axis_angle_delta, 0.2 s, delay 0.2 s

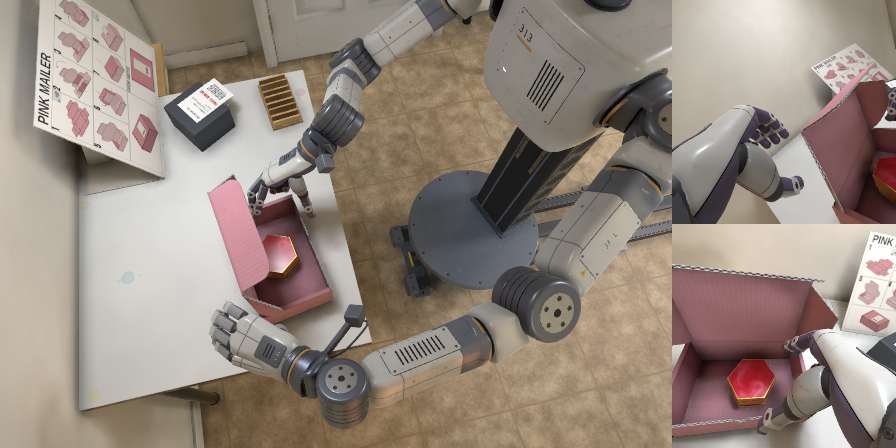R 633 -57 933, 25 37 -89, 86 -51 3, 96, tips 15 -9 124, 24 102 125, 6 103 126, -10 40 61, -22 40 55. L 781 125 1007, 17 -58 -80, -57 61 -55, 54, tips 15 -12 124, 21 -81 125, 4 -82 125, -13 -82 121, -28 -84 109. Camera 717 344 1761, -18 -36 -92, -87 49 -2

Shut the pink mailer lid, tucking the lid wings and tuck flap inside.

right position: -2.4 -10.5 3.1; rotation: 0.38 -0.38 0.84 20.6; thumb: 0.0 0.0 0.0; index: -0.1 0.0 0.0; middle: 0.0 0.1 0.0; ring: 0.0 0.0 0.4; little: 0.0 -0.1 0.5
left position: 0.0 -0.1 0.0; rotation: 0.98 -0.11 0.19 0.1; gripper: 5.5; thumb: 0.0 0.0 0.0; index: 0.0 0.0 0.0; middle: 0.0 0.0 0.0; ring: 0.0 0.0 0.0; little: 0.0 0.0 0.0
